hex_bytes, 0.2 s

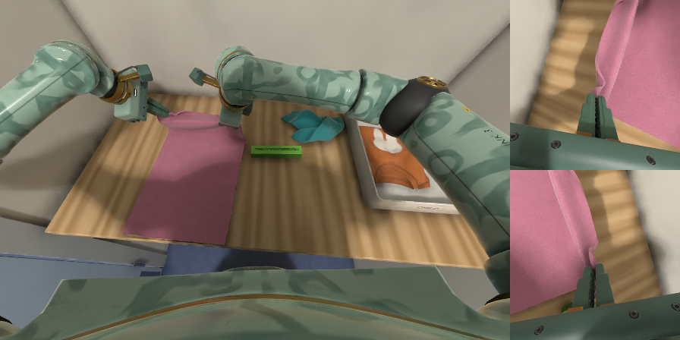R -74 372 393, -23 86 45, 17 -42 89, 5. L -266 372 410, 31 86 40, 3 41 -91, 3. Base. Camera 485, 0 87 50, 100 0 0

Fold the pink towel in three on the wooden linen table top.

8076F07918538256F3F8A7FE90F7937C5813914F9A800800800
